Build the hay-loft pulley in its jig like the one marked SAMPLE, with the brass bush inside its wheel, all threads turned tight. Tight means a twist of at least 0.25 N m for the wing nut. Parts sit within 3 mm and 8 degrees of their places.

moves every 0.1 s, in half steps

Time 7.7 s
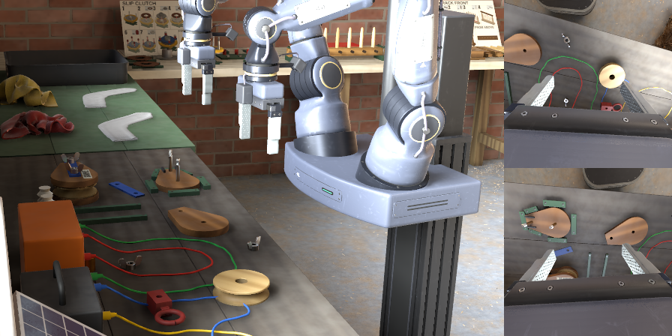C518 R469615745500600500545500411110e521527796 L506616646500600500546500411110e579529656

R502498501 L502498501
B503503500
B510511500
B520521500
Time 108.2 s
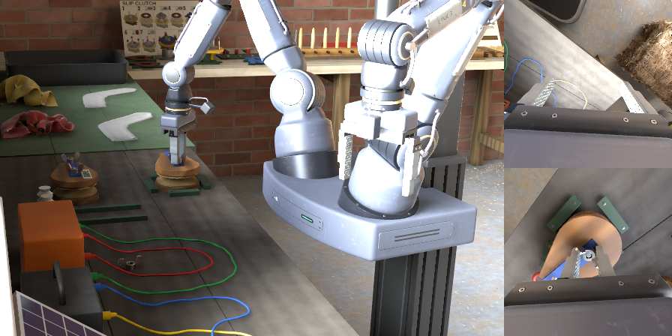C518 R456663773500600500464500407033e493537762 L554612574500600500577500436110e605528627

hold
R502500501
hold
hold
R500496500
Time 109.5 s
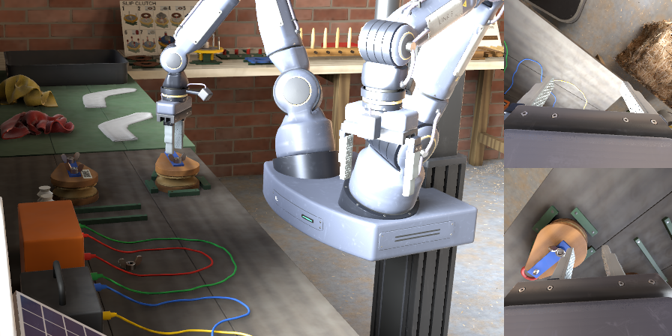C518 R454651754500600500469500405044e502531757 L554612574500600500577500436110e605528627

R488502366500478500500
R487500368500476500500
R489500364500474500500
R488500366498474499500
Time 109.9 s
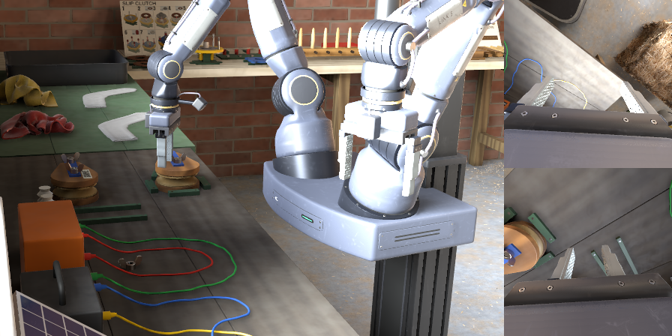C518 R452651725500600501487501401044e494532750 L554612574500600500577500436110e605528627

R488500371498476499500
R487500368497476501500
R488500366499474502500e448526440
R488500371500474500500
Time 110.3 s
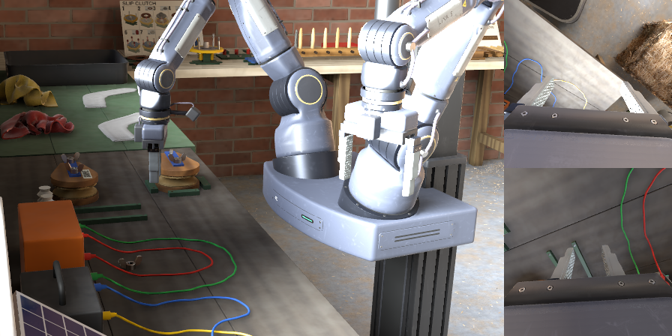C518 R449652696500600501505501400044e483536738 L554612574500600500577500436110e605528627

R486500370498474499500
R486500365497474501500
R488500366499474502500
R488502373499474502500
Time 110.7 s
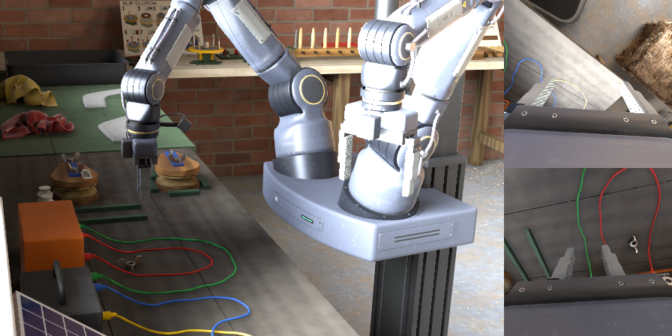C518 R446652667500600501524501403044e474543721 L554612574500600500577500436110e605529627

R488508373500474500500
R489520383500476500500
R491548410497478501500
R493570442497482501500
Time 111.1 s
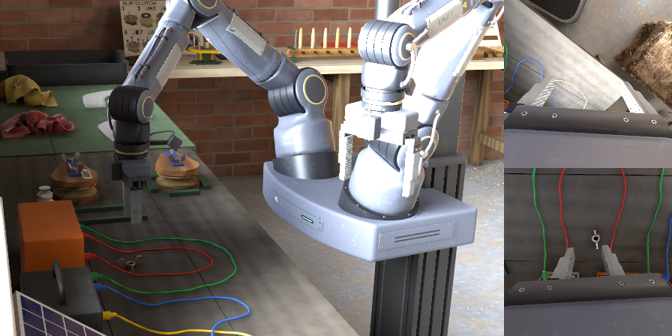C518 R444657643500600501542500409044e469555703 L554612574500600500577500436110e605529627

R497564475499488502500
R500544493499492502500
R501520503
R500504504
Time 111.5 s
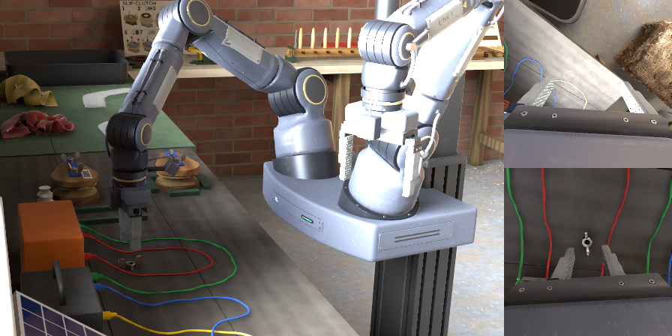C518 R444668639500600500548500412044e466562697 L554612574500600500577500436110e605529627

hold
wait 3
R500498504
hold
hold
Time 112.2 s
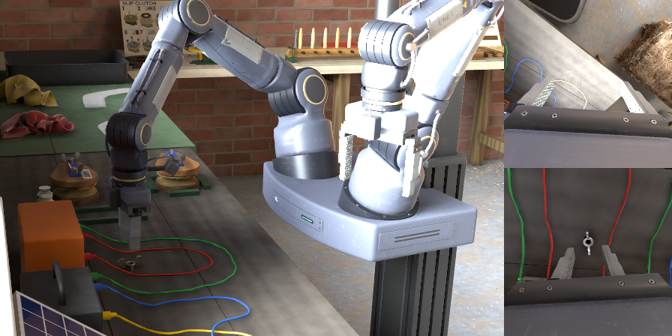C518 R443668639500600500547500412044e466562698 L554612574500600500577500436110e605529627

hold
R502514501
R502532501
R502546501e485530491
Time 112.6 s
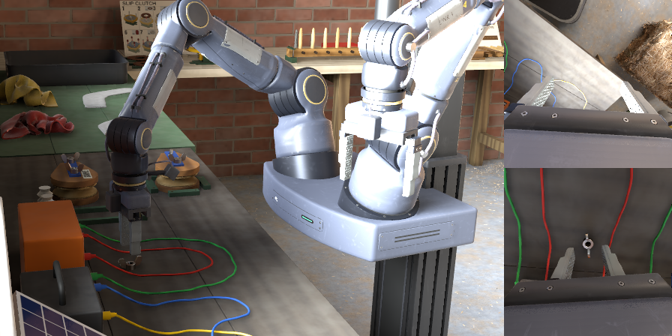C518 R443671639500600500548500412044e465563696 L554612574500600500577500436110e605529627

R501548503
R501540503
R502526501
R500510500
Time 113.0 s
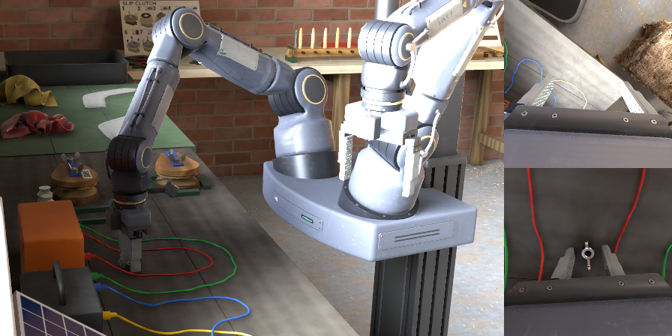C518 R443680639500600500547500412044e463569694 L554612574500600500577500436110e605528627

hold
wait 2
R501498503500500500460
R501498503500500500460
R501498503500500500460
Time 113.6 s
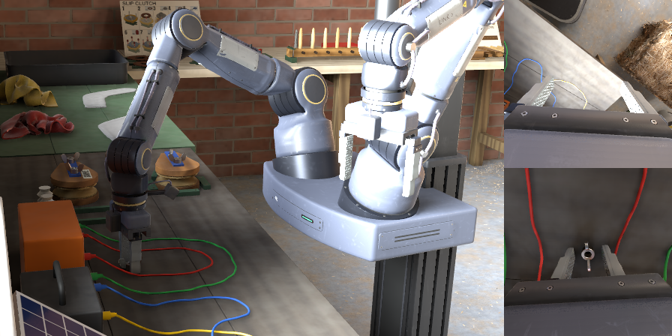C518 R443680639500600500547500412044e463569694 L554612574500600500577500436110e605528627

hold
R502498501500500500460
hold
hold
hold
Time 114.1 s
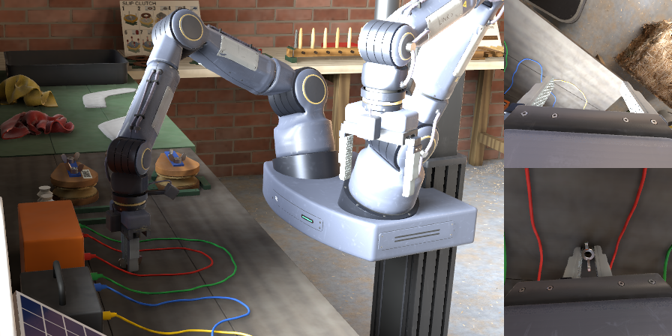C518 R443680639500600500547500412020e463569694 L554612574500600500577500436110e605528627

R501490503
R501476503
R502450501
R502420501
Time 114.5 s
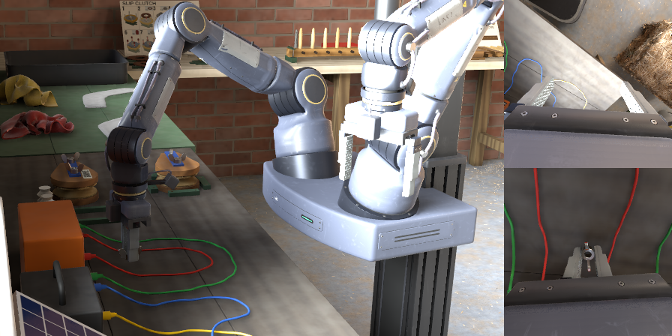C518 R443672639500600500547500412020e464566696 L554612574500600500577500436110e605528627

R501400517
R503396542
R506418571
R506452602500498500500
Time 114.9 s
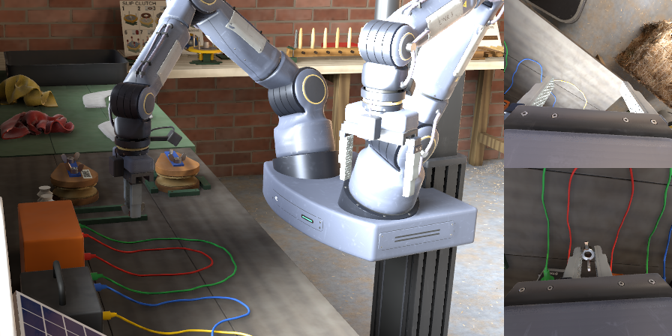C518 R444653650499600500548500412020e469552707 L554612574500600501577500436110e605528627

R506482621501496498500
R506494632501494498500e516466597
R507498635500492500500
R508500633500492500500
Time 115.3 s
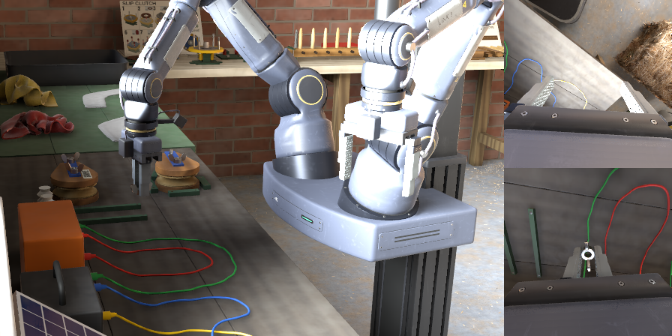C518 R445652678500600500552500415020e473543728 L554612574500600501577500436110e605529627

R508498633500490500500
R508498633501490498500
R508500633501490498500
R508500633500490500500
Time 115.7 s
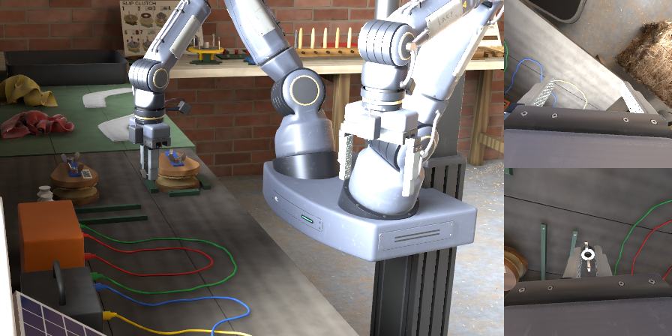C518 R446652707500600500558499419020e482538745 L554612574500600501577500436110e605529627

R507498635502490501500
R506498632502490501500
R507498631500490500500
R509500632500490500500
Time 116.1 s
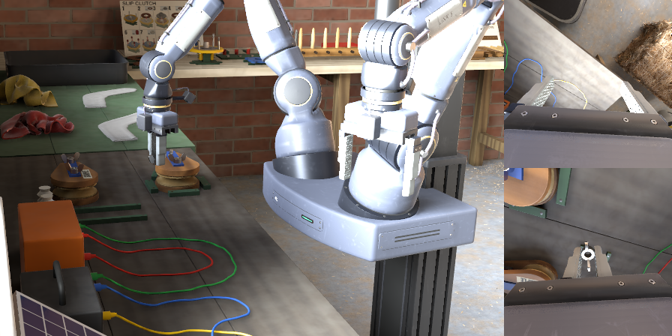C518 R447652735500600499564499423020e493535756 L554612574500600500577500436110e605529627

R508500633502490501500
R508498633502490501500
R507498635501490498500
R506500632501490498500
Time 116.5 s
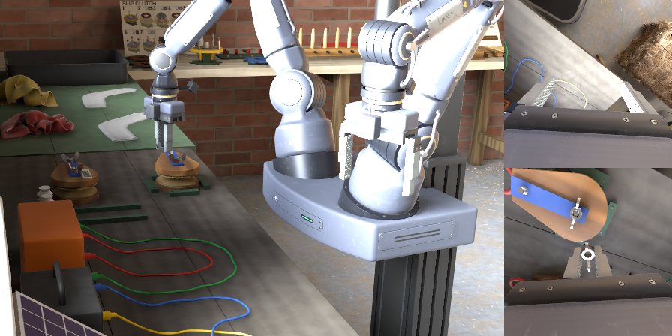C518 R448652764500600499569499428020e499534762 L554612574500600500577500436110e605529627

R507508624502490501500
R507516615502492501500
R506518590500494500500
R505514561500496500500
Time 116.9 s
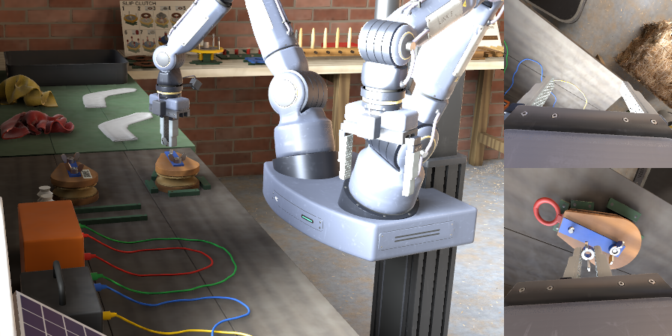C518 R449656786500600499573499431020e497538768 L554612574500600500577500436110e605529627

R502508532502496501500
R501502510
hold
hold
hold
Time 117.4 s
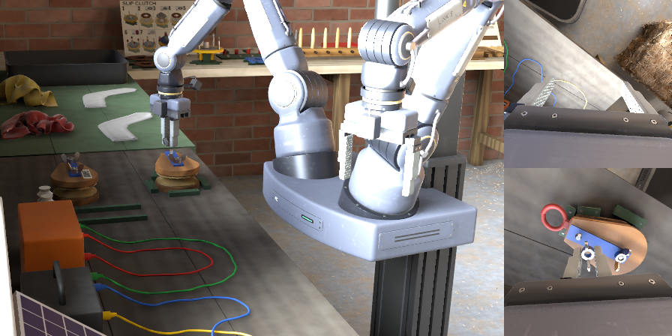C518 R449656789500600500574500432020e497539769 L554612574500600500577500436110e605529627

hold
R502500497
hold
R501498498
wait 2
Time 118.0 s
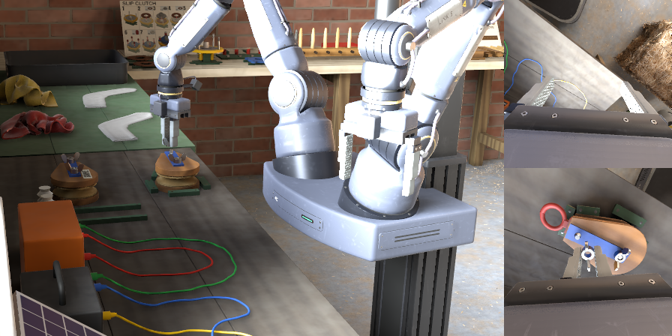C518 R449656788500600500574500432020e497539769 L554612574500600500577500436110e605529627

R502500513
R503500525
R503506530e500510519
R502512527e497514520
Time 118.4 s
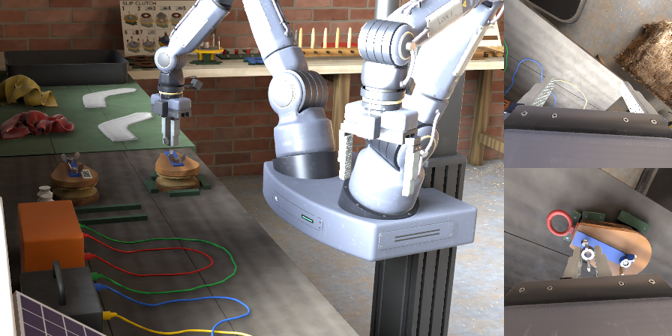C518 R449657793500600500574500432020e497540771 L554612574500600500577500436110e605528627

R501518517
R500518507
R502518501
R503514499
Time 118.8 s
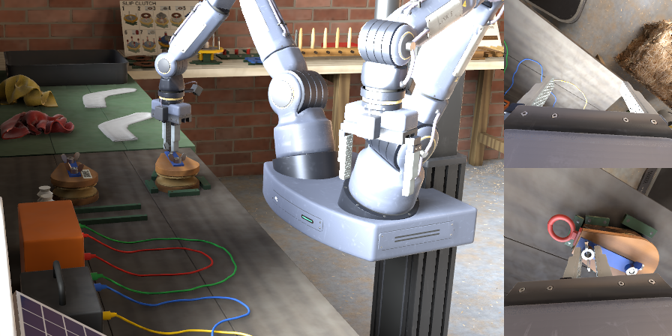C518 R449662795500600500574500432020e495543773 L554612574500600500577500436110e605529627

R501506498
hold
hold
R502500501500548500500
R502500501500594500500
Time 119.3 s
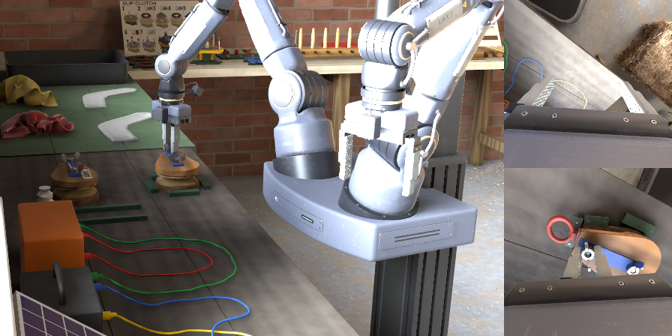C518 R449662795500600500571500430020e494543773 L554612574500600500577500436110e605529627

R500500500500614500500
R501500498500614500500
R501500498500612500500
R501500498500616500500
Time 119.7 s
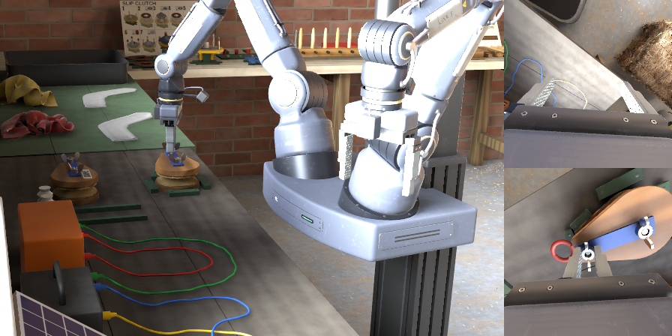C518 R449662795500600500487500401020e491542769 L554612574500600500577500436110e605529627

R503500499500616500500
R501500498500614500500
R501500498500612500500
R501500498500614500500
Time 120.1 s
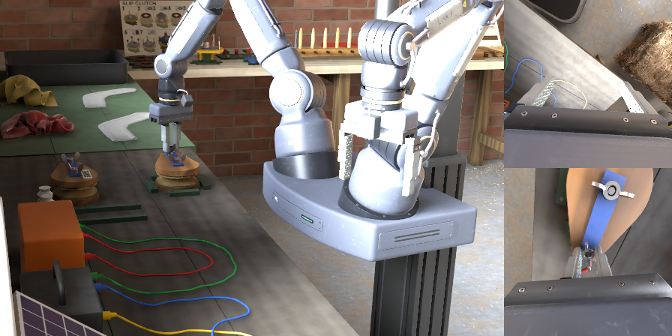C518 R449662795500600500416500445020e488542765 L554612574500600500577500436110e605529627

R501500498500612500500
R501500498500614500500
R501500498500614500500
R501500498500614500500
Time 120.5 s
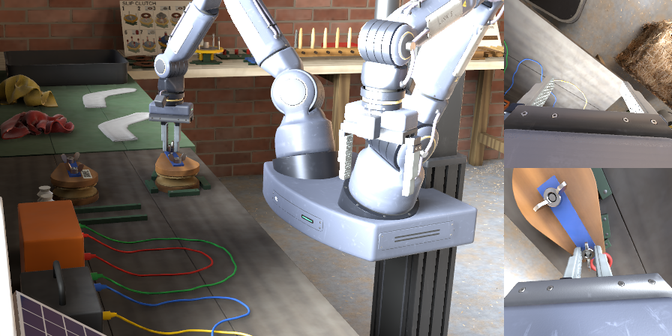C518 R449662795500600500403500525020e484542761 L554612574500600500577500436110e605529627

R501500498500614500500
R501500498500612500500e485504482
R501500498500614500500
R501500498500612500500
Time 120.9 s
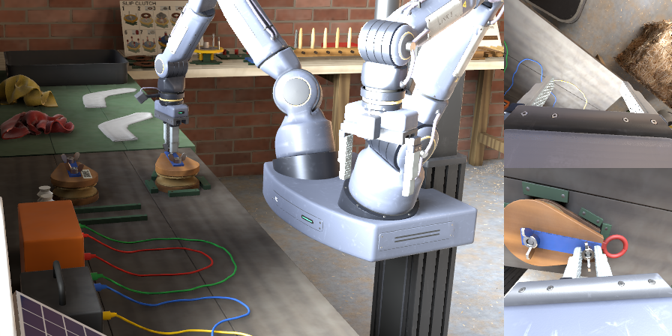C518 R449662795500600500455500589020e480543756 L554612574500600500577500436110e605529627

R500500500500614500500
R500500500500612500500
R500500500500614500500
R500500500500606500538
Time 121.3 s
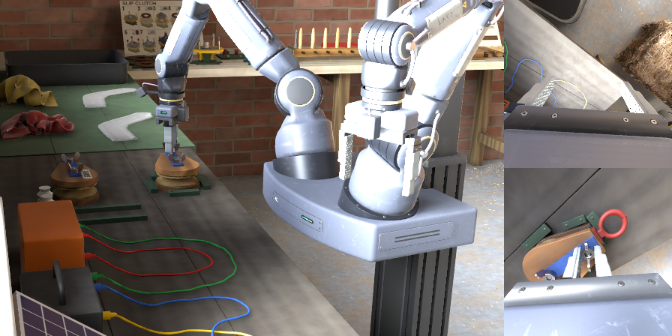C518 R449662795500600500537500593020e475545750 L554612574500600500577500436110e605529627

R500500500500566500500
hold
R500500500500504500500
hold
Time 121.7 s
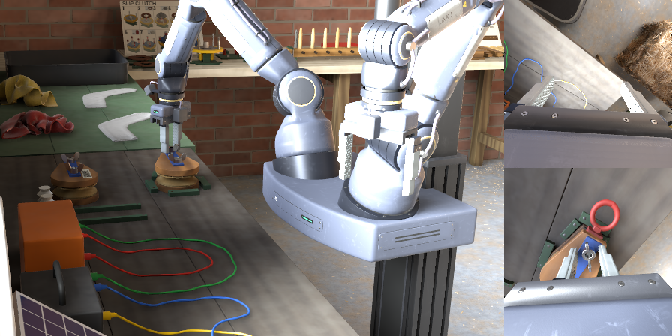C518 R449662795500600500563500578041e473546747 L554612574500600500577500436110e605529627

hold
hold
hold
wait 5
R503498502
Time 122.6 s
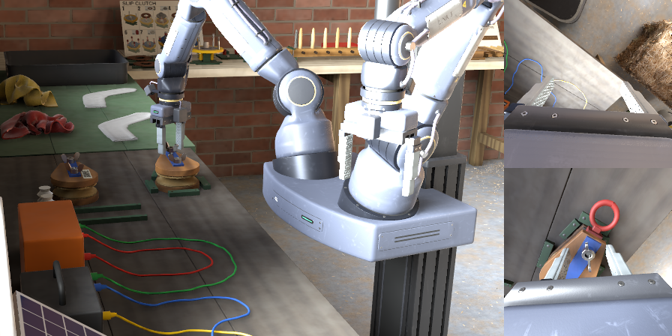C518 R449662795500600500563500578058e473546747 L554612574500600500577500436110e605529627

hold
hold
hold
R503498499500450500500
R503498499500400500500
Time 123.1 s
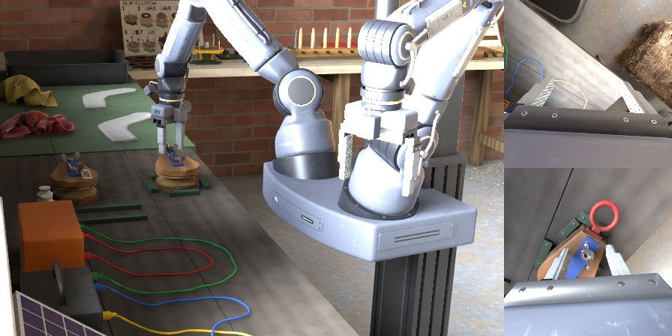C518 R449662795500600500552500586058e474546748 L554612574500600500577500436110e605529627

R503498499500378500500
R502498501500380500500
R500498500499380502500
R500498500499378502500
